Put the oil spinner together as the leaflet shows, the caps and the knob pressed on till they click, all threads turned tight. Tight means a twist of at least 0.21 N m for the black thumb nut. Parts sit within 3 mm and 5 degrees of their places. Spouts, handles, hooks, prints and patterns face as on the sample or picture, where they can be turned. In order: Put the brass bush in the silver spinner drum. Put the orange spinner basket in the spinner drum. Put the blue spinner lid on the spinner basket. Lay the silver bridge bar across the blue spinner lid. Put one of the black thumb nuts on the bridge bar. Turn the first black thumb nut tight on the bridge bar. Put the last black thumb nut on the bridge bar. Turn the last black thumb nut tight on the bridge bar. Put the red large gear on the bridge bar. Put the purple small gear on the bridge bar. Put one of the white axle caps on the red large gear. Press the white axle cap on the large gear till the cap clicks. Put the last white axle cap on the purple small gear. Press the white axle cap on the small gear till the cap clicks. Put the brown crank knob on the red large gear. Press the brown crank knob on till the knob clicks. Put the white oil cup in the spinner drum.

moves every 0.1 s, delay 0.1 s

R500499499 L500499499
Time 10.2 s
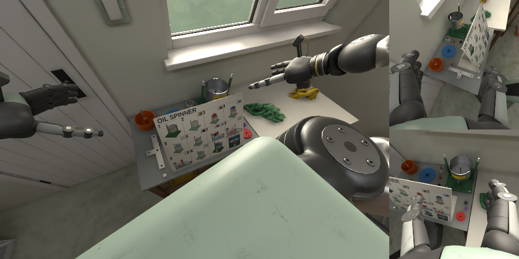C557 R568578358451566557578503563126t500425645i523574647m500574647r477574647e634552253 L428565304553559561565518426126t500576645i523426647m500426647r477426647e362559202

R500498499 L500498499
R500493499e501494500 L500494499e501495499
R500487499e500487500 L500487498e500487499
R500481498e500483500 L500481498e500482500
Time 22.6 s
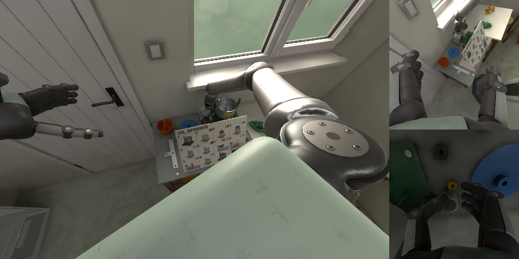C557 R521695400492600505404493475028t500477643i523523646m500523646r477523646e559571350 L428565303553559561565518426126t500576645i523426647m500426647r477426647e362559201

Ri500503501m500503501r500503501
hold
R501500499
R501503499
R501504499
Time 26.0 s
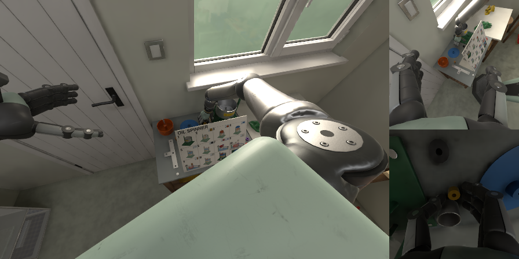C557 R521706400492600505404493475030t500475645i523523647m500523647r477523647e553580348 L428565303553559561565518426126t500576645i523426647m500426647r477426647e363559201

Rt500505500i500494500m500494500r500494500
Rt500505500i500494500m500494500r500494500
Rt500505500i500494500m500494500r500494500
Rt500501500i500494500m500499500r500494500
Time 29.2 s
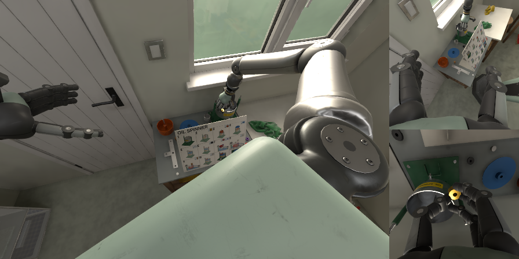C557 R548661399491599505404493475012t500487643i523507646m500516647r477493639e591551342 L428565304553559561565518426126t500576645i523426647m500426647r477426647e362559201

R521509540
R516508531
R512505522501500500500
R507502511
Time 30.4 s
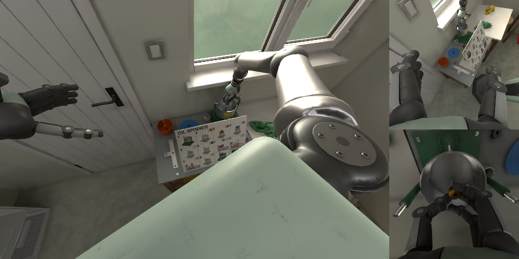C557 R560666419491599504404492474012t500486643i523507646m500516647r477493639e575558348 L428565303553559561565518426126t500576645i523426647m500426647r477426647e362559201

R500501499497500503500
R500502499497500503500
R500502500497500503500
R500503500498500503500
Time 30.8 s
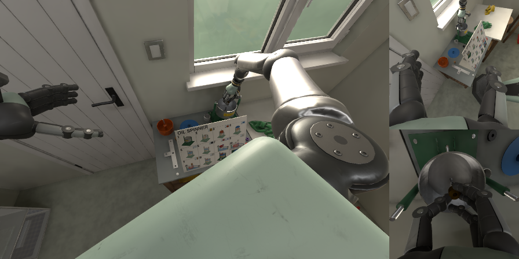C557 R560667419486599500404487475012t500486643i523507646m500516647r477493639e571561349 L428565303553559561565518426126t500576645i523426647m500426647r477426647e362559201

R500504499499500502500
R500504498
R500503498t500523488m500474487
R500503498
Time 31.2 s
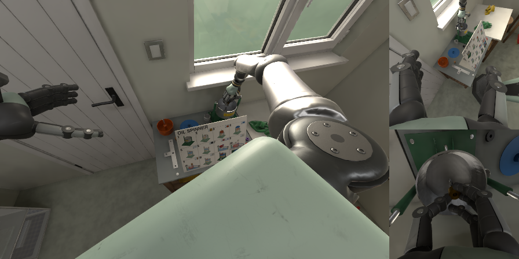C557 R560669420483599497405483475012t500486643i523507646m500516647r477493639e566566350 L428565303553559561565518426126t500576645i523426647m500426647r477426647e362559201

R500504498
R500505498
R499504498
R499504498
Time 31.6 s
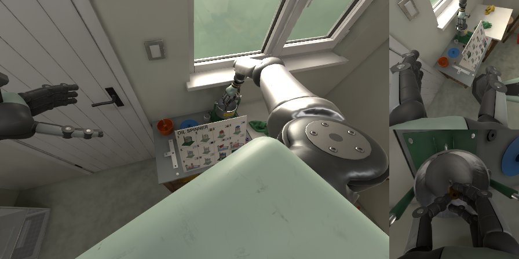C557 R560672420484599497405483475012t500486643i523507646m500516647r477493639e564568350 L428565303553559561565518426126t500576645i523426647m500426647r477426647e362559201

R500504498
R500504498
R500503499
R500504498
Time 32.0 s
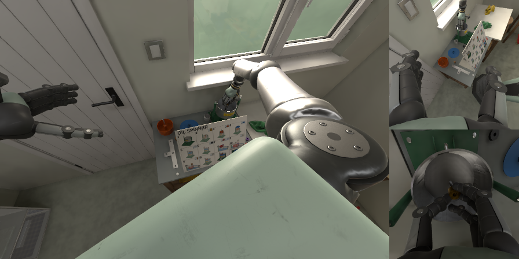C557 R560674420484599497405483475012t500486643i523507646m500516647r477493639e563570349 L428565303553559561565518426126t500576645i523426647m500426647r477426647e362559201

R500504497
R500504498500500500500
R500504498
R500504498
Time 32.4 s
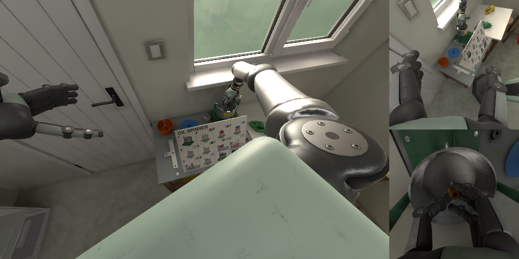C557 R560676420483599497405483475012t500486643i523507646m500516647r477493639e561573349 L428565303553559561565518426126t500576645i523426647m500426647r477426647e362559201

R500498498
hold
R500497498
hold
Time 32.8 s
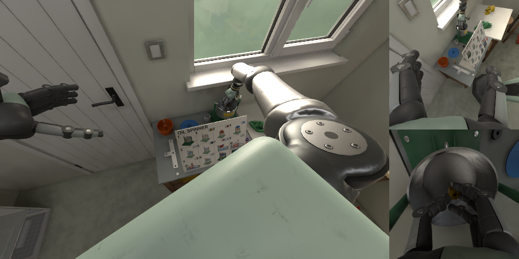C557 R560677420484599497405483475012t500486643i523506646m500516647r477493639e560574349 L428565303553559561565518426126t500576645i523426647m500426647r477426647e362559201

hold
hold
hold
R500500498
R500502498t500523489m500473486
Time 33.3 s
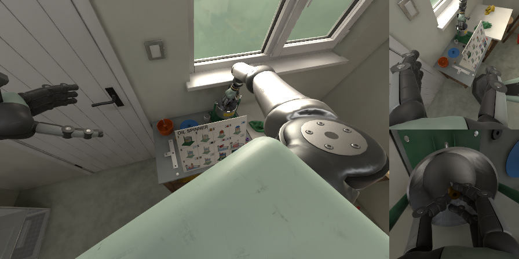C557 R560677420483599497405483475012t500486643i523506646m500516647r477493639e560574349 L428565303553559561565518426126t500576645i523426647m500426647r477426647e362559201

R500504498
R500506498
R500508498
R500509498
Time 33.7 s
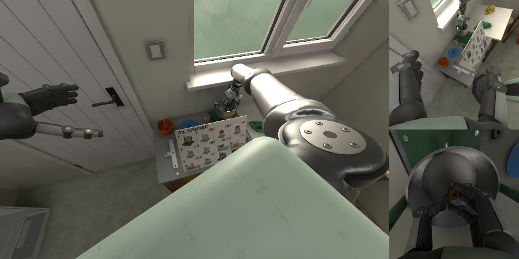C557 R560678421483599497405483475012t500486644i523506646m500515646r477493639e559576349 L428565303553559561565518426126t500576645i523426647m500426647r477426647e362559201

R500509498
R500508498
R501508498
R501509498
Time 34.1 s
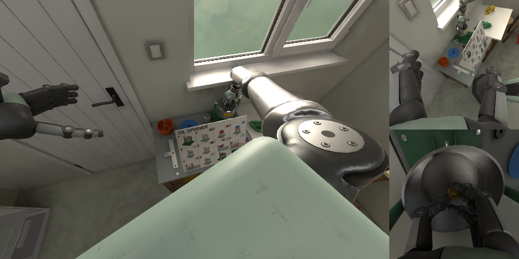C557 R560680421483599497405483475012t500486644i523506646m500515646r477493639e558579348 L428565304553559561565518426126t500576645i523426647m500426647r477426647e362559201

R500509498
R500508498
R500508498
R500509498
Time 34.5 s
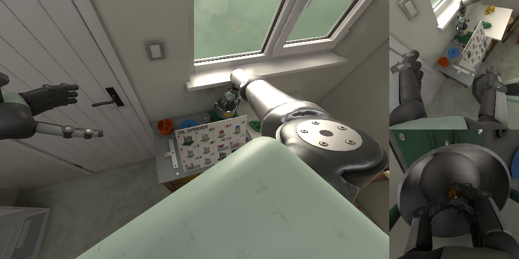C557 R560683421483599497405483475012t500486644i523506646m500515646r477493639e557582347 L428565304553559561565518426126t500576645i523426647m500426647r477426647e363559201

R501509498
R501509498
R501509498e501507497
R501508498e502505497
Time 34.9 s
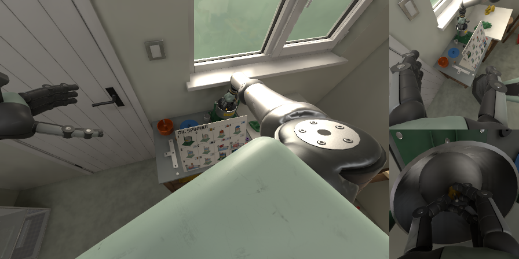C557 R560685421483599497405483475012t500486644i523506646m500515646r477493639e556585346 L428565304553559561565518426126t500576645i523426647m500426647r477426647e363559201

R501508498e500508496
R501509498
R501509498
R501508498
